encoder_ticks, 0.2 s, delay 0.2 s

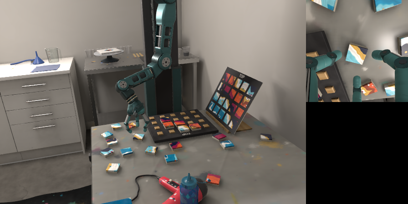R joints 70 1 76 33 -100 56, 219 -215 69, 0 0 -100, -61 -80 0, 70, tips 0 -44 152, 37 22 152, -37 22 152. Torso joints 841. Base. Camera 1448 -313 705, -92 14 -37, 18 98 -6
2848,2059,2910,2424,915,2684,70,0,-44,152,37,22,152,-37,22,152,841,0,0,2048

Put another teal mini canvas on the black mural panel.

2847,2066,2900,2424,917,2678,71,0,-43,152,38,22,152,-38,22,153,841,0,0,2048
